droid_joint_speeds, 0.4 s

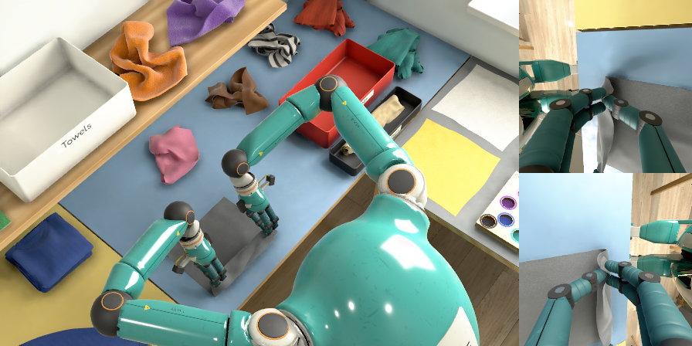R joints 114 52 -86 109 -67 82 78, 375 -69 51, -38 0 -93, -93 0 38, 0, tips 0 -7 144, 12 7 146, -12 7 145. L joints 113 62 -87 114 -68 82 72, 380 129 50, -37 0 -93, 93 0 -37, 0, tips 0 6 144, 12 -7 145, -12 -6 145. Torso joints 361. Base. Camera -251 590 1614, 40 -41 -82, -75 -65 -4

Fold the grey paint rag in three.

[-0.04, -0.04, -0.02, -0.12, -0.03, 0.01, -0.09, 1.00, 0.000, 0.000, 0.000, 0.000, 0.000, 0.000, 0.000, 0.000, 0.000, -0.04, -0.05, -0.02, -0.13, -0.03, 0.00, -0.09, 1.00, 0.000, 0.000, 0.000, 0.000, 0.000, 0.000, 0.000, 0.000, 0.000, 0.000, 0.000, 0.000, 0.000]
